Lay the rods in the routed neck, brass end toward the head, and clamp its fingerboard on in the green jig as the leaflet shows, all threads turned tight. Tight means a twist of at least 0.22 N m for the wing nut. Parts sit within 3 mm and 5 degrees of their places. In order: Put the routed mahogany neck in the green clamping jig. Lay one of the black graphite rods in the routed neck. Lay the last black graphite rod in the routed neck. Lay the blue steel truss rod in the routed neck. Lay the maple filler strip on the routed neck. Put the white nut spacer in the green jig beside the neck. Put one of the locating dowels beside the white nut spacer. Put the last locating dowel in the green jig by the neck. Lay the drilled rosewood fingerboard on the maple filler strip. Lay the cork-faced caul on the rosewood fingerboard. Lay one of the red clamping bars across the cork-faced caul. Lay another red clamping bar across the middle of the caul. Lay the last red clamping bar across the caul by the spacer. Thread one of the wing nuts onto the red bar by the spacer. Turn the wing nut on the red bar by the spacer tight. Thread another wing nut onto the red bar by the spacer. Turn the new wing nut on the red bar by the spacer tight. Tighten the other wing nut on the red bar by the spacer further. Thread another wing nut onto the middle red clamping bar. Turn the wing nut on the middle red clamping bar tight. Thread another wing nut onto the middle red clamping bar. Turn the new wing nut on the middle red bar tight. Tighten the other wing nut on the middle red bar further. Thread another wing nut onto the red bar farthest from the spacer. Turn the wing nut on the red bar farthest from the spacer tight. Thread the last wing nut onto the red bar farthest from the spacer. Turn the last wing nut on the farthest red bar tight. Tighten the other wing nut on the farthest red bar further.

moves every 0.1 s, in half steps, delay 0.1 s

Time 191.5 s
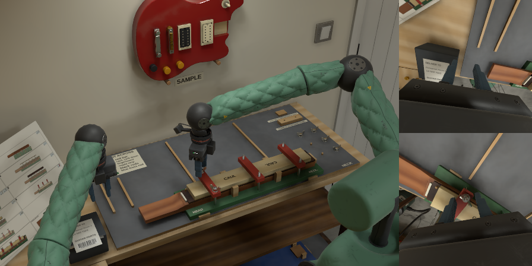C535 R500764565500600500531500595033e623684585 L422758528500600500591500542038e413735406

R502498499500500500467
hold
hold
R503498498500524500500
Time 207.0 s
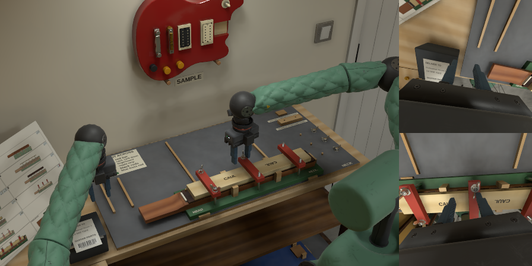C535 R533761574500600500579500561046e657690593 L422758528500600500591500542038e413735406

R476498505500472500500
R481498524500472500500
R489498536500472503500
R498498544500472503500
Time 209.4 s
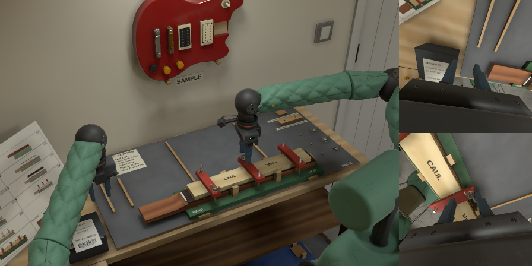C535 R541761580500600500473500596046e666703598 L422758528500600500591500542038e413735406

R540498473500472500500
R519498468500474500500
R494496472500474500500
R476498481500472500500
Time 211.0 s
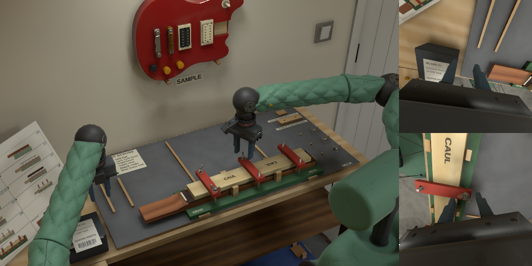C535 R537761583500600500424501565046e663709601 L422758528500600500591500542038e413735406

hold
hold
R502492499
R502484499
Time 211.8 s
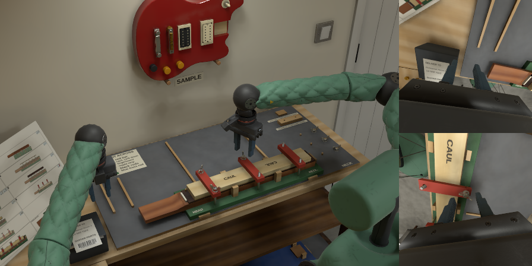C535 R538758583500600500424500565046e664708600 L422758528500600500591500542038e413735406

R553496517500506500500e542506499
R572498526500508500500e559508495
R595502536500512500500e582516493
R611508541500514500494e600524490
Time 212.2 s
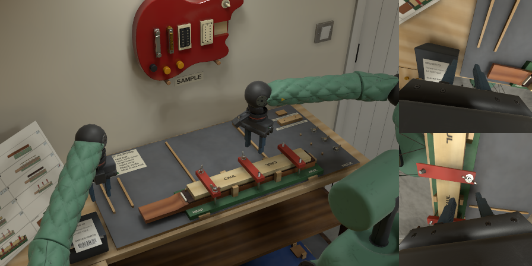C535 R551758589500600500428500570046e678709599 L422758528500600500591500542038e413735406

R623508547500516500500e611528484
R628506547500516500500e610528477
R625502546499516498500e607528472
R627500549499516498500e608528467
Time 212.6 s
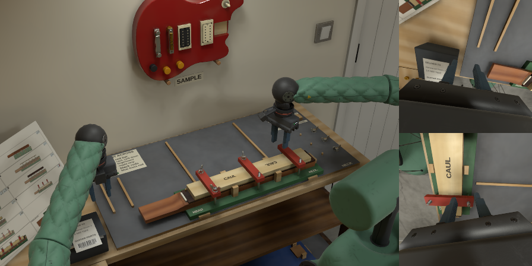C535 R576760599499600500437500577040e703714594 L422758528500600500591500542038e413735406

R626512548500516500500e605536463
R629528548500516500500e603544460
R629548548500516500500e598548457
R623558547502516499500 L503496500
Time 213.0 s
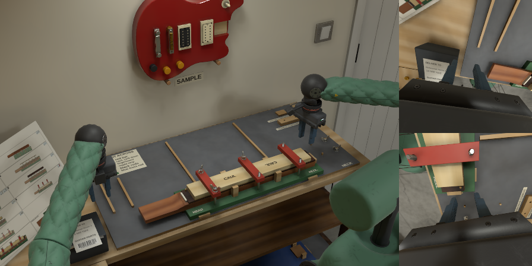C535 R602765609499600500446500584040e726722584 L422758528500600500591500542038e413735406

R618556544502516499500
R607544539500514500500
R591528534500512500500
R569516525500508500500
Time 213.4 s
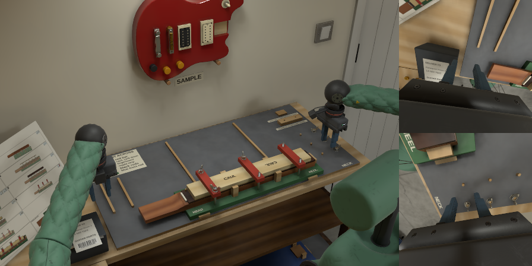C535 R624775618499600500455500589040e743731574 L422758528500600500591500542038e413735406

R542504516502504499500e513504488
R524502509500502497500
R510498503
R504498499500502500500
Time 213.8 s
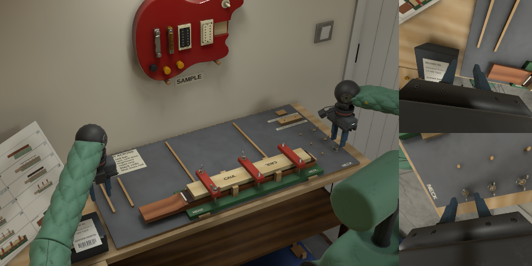C535 R630776620500600500457500590040e746732571 L422758528500600500591500542038e413736406

hold
hold
hold
hold
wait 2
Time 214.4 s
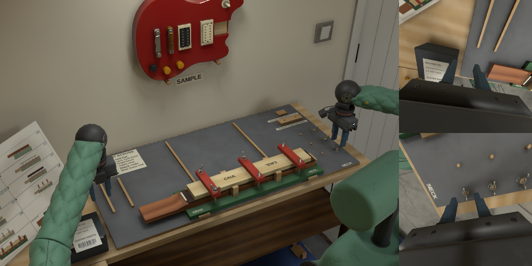C535 R630776620500600500457500590040e747732571 L422758528500600500591500542038e413736406

hold
hold
hold
hold
L500498497
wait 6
R499508498500500500486
R499518498
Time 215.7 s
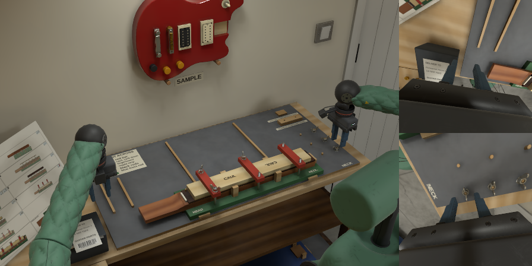C535 R630777620500600500457500590040e746732571 L422758528500600500591500542038e413736406

R499524498
R502524499
R502522499
R502520499
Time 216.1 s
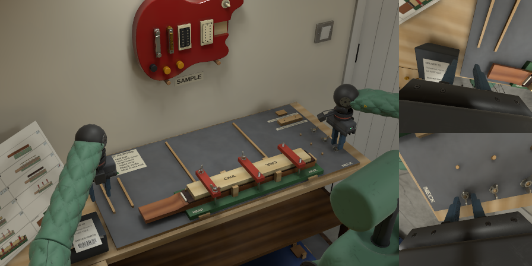C535 R630782620500600500457500590026e746734572 L422758528500600500591500542038e413736406

R500514497
R500504497500500500474
hold
hold
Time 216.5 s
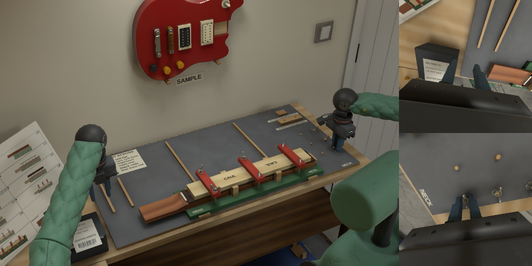C535 R630784620500600500457500590013e746735572 L422758528500600500591500542038e413736406

hold
R502496499
R502488499
R502478499
R502472499
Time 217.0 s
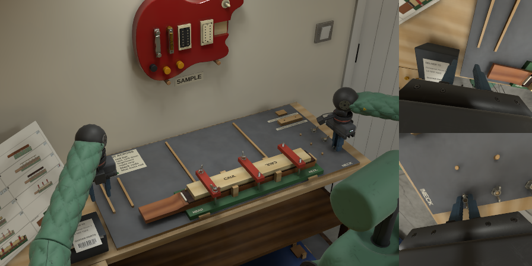C535 R630782620500600500457500590013e746734572 L422758528500600500591500542038e413736406

R502472499
R499480496
R491490492
R478494481e479486516
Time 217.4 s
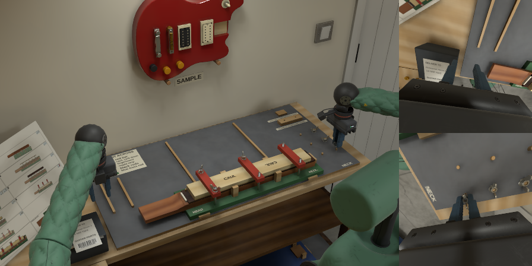C535 R629779620500600500457500590013e746733572 L422758528500600500591500542038e413736406

R463488470 Le500490510
R446466458
R433446448
R417436437
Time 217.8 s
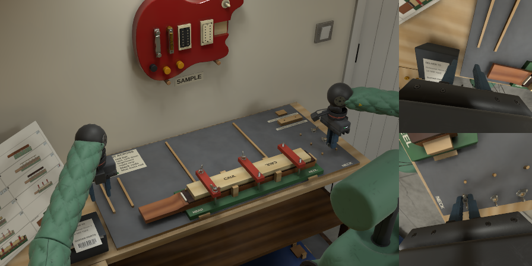C535 R619773612500600500457500590013e739728577 L422758528500600500591500542038e413734405

R407440430
R405452427e419456546
R405464427e415456544
R407478427e411462542
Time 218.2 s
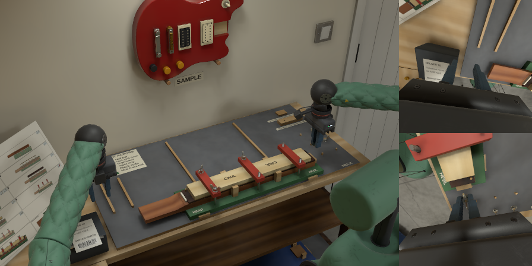C535 R599763597501600500457500590013e724719585 L422758528500600500591500542038e413735405

R405488427e404466542
R405492427
R406490428
R406476428e391466532
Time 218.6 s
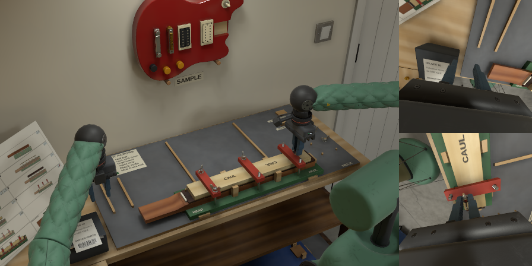C535 R579761583501600500457500590013e705712592 L422758528500600500591500542038e413735405

R405460427e385454524
R409452429e388454517
R413456431e390460513
R424470439e402470509
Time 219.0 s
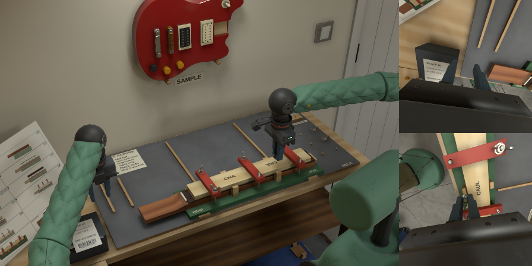C535 R559753568501600500457500590013e682702596 L422758528500600500591500542038e413734405

R439486453e419480506
R458496467e439494506
R472496476
R488500487
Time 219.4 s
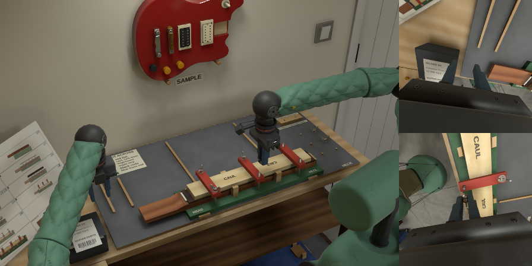C535 R549752560500600500457500590013e670698596 L422758528500600500591500542038e413735406

R498502494
R502504499
R502504499
R502502499 L502496499
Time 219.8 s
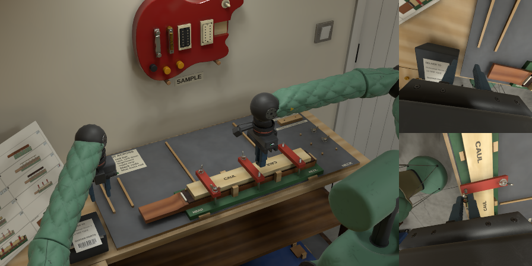C535 R548753560500600500457500590013e669699596 L422758528500600500591500542038e413734406

R503500498
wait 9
L504496499
hold
hold
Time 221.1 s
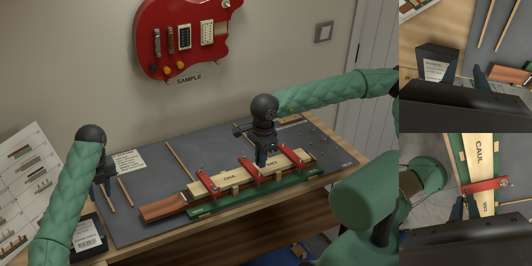C535 R548753559500600500457500590013e669699596 L422758528500600500591500542038e413734406

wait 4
R502508499
R502520499
R503530500
R503530500
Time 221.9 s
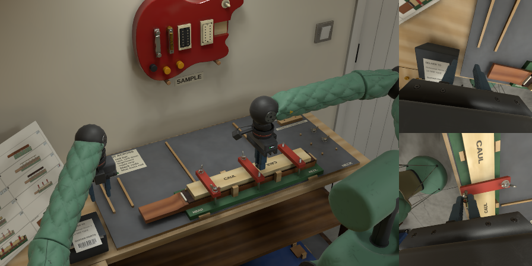C535 R548757559500600500457500590013e669701597 L422758528500600500591500542038e413734406

R503526500
R502518499
R503516498
R503514498501506502500
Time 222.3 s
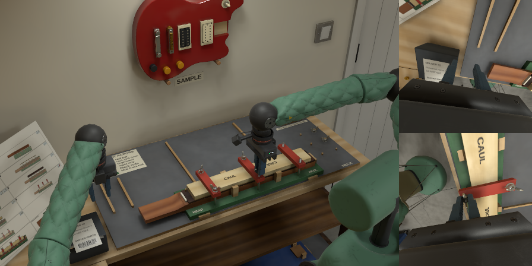C535 R548762560500600500457500590013e668703598 L422758528500600500591500542038e413734406

R502508499501544502500e493490498
R502502499500586500500e493472490
R502498499498610501500
R502498499498616501500e494464485
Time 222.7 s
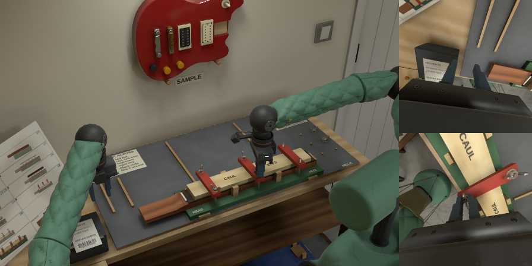C535 R548763560500600500505500600013e669698596 L422758528500600500591500542038e413734406

R502498499500616500500
R502498499500608500500
R502498499500568500500
R502498499500530500500
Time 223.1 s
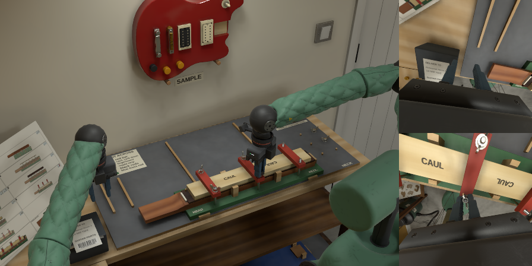C535 R548764560500600500569500573013e669691593 L422758528500600500591500542038e413734406

hold
hold
R502498499500498500533
hold
hold
